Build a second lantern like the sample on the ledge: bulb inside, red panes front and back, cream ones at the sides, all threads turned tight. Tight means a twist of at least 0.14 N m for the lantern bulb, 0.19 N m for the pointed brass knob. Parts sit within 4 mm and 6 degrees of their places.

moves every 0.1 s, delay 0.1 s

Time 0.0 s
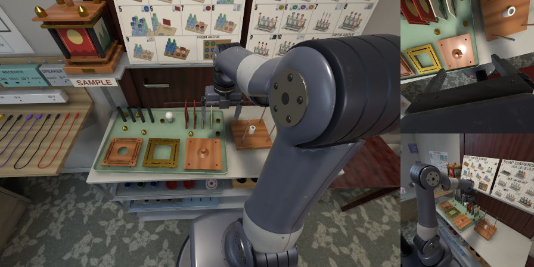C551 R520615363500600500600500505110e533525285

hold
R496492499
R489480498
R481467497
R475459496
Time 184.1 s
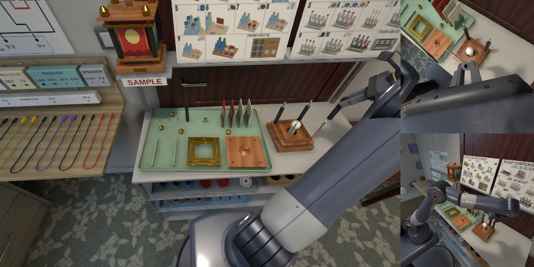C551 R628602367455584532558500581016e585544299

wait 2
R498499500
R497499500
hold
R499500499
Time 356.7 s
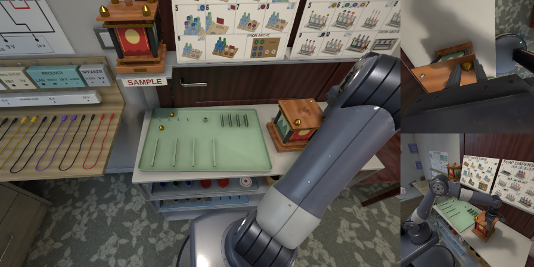C551 R627625366500600500532500405031e573541306

R500499499500448500500
R500499499500447500500
R499500499500447499500
R499500499500447499500
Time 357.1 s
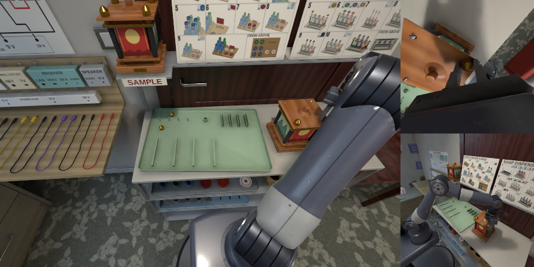C551 R627625366500600500590500456031e573541306

R499499500500447500500
R500499500500447500500
R500499499500447500500
R500499499500447500500
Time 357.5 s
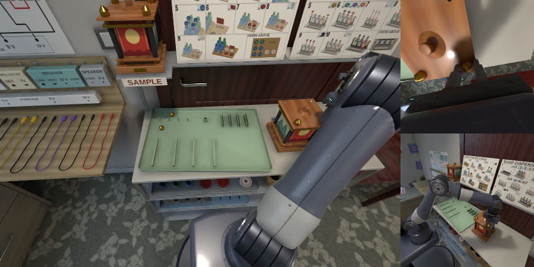C551 R627625366500600500594500533031e573541306

R500500499500447500500
R500500499500448499500
R499499499500448499500
R499499500500447500500
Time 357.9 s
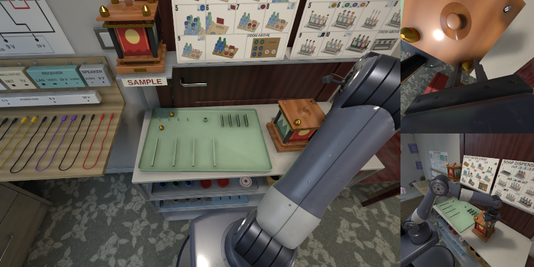C551 R627625366500600500542500591031e573541306

R500500500500447500500
R500500499501451500500
R499499499501469500500
R499499499500489500500
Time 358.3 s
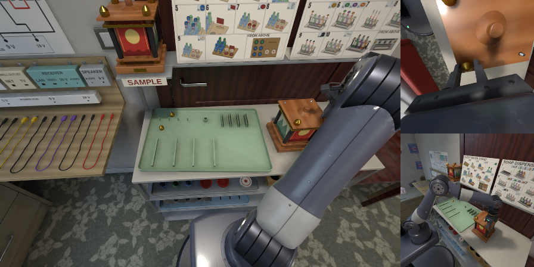C551 R627625366500600501471499596031e573541306

hold
hold
R500499500500500500468
hold
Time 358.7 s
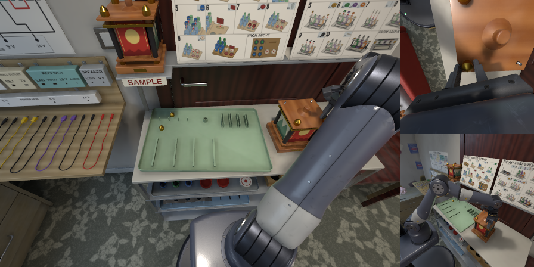C551 R627625366500600500467500594031e574541306

hold
hold
hold
hold
R499500500500512500500
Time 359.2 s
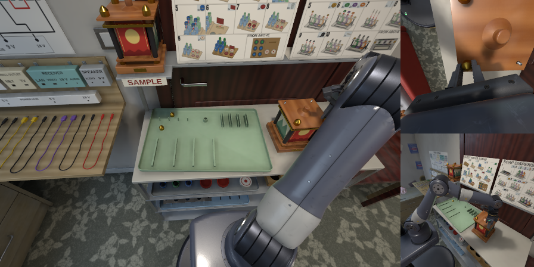C551 R627625366500600500467500594023e574541306

R499500500500534500500
R499500500500549500500
R499500500500554500500
R499500500500554500500
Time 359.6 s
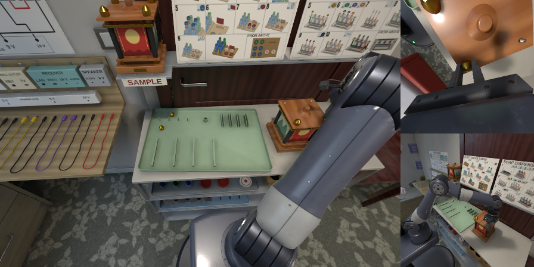C551 R627625366500600500529500596023e574541306

R499500500500555500500
R499500500500555500500
R499500500500555500500
R499500500500554500500
